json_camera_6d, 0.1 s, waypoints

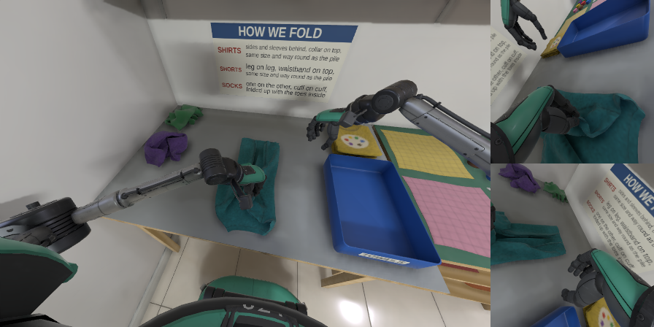R 238 -72 535, 2 64 77, -52 -65 55, 36, tips 15 22 125, 22 72 126, 4 72 126, -13 73 121, -28 75 109. L 28 96 535, 2 64 76, -83 44 -35, 0, tips 14 -39 125, 21 -50 126, 4 -48 126, -13 -47 122, -27 -49 109. Base. Head 9 43. Camera 522, -2 -65 -76
{"right": {"position": [0.238, -0.072, 0.535], "rotation": [-0.851, 0.416, -0.320, -0.524, -0.647, 0.554], "gripper": 0.036, "thumb": [0.015, 0.022, 0.125], "index": [0.022, 0.072, 0.126], "middle": [0.004, 0.072, 0.126], "ring": [-0.013, 0.073, 0.121], "little": [-0.028, 0.075, 0.109]}, "left": {"position": [0.028, 0.096, 0.535], "rotation": [0.560, 0.626, -0.542, -0.828, 0.439, -0.348], "gripper": 0.000, "thumb": [0.014, -0.039, 0.125], "index": [0.021, -0.050, 0.126], "middle": [0.004, -0.048, 0.126], "ring": [-0.013, -0.047, 0.122], "little": [-0.027, -0.049, 0.109]}, "base": [0.000, 0.000, 0.000], "head": [0.151, 0.751]}

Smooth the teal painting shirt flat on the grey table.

{"right": {"position": [0.238, -0.072, 0.535], "rotation": [-0.851, 0.416, -0.320, -0.524, -0.647, 0.554], "gripper": 0.035, "thumb": [0.015, 0.022, 0.125], "index": [0.022, 0.072, 0.125], "middle": [0.004, 0.072, 0.126], "ring": [-0.013, 0.072, 0.122], "little": [-0.028, 0.075, 0.109]}, "left": {"position": [0.016, 0.108, 0.550], "rotation": [0.526, 0.643, -0.557, -0.850, 0.413, -0.327], "gripper": 0.000, "thumb": [0.019, -0.074, 0.108], "index": [0.019, -0.029, 0.116], "middle": [0.005, -0.039, 0.121], "ring": [-0.013, -0.048, 0.122], "little": [-0.027, -0.049, 0.109]}, "base": [0.000, 0.000, 0.000], "head": [0.149, 0.750]}
